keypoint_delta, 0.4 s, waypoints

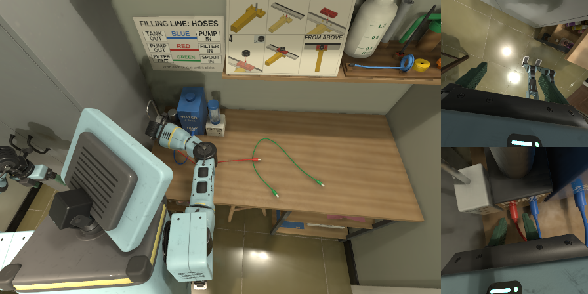R -355 979 709, 3 87 50, 100 1 -9, 34. L -757 793 343, 0 100 0, 100 0 5, 110. Base. Camera 1030, -5 85 53, 100 6 0

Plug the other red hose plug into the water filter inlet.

R513449433510500501509500493 L500500500
